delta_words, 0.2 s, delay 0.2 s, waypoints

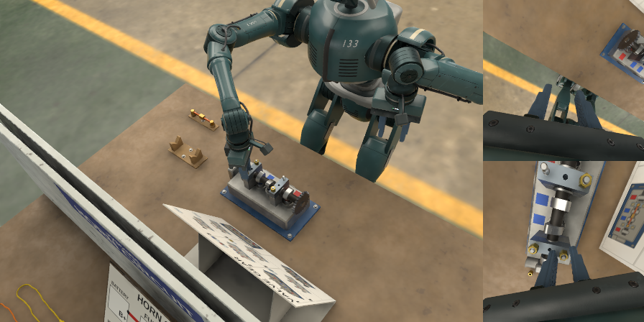R -128 1005 812, 0 100 0, -25 0 -97, 22. L 258 828 747, -2 100 0, -91 -2 41, 40. Base. Camera 1141, -11 76 64, 99 14 0

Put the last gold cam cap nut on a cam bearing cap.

R up 1 ccw 17 L right 0 cw 1 B499500500
